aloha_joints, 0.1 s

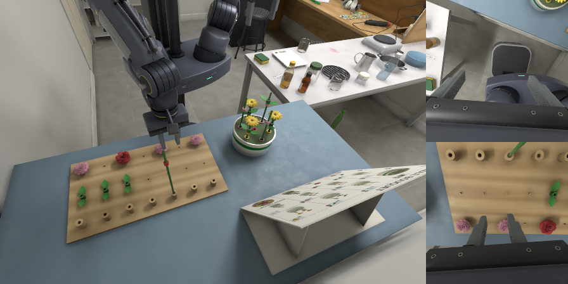R joints 17 30 11 96 -31 55 20, 477 -301 142, 0 0 -100, -16 -99 0, 35. L joints -32 -8 -7 110 -19 87 28, 296 192 351, 0 0 -100, 0 -100 0, 110. Torso joints 575. Camera 863 -456 632, -49 41 -76, 59 81 6
[-0.557, -0.139, -0.114, 1.926, -0.331, 1.514, 0.491, 1.00, 0.305, 0.528, 0.196, 1.679, -0.544, 0.967, 0.347, 0.32, 0.575]

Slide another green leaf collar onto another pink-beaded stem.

[-0.557, -0.138, -0.113, 1.926, -0.331, 1.514, 0.492, 1.00, 0.409, 0.547, 0.164, 1.661, -0.536, 0.916, 0.254, 0.32, 0.575]
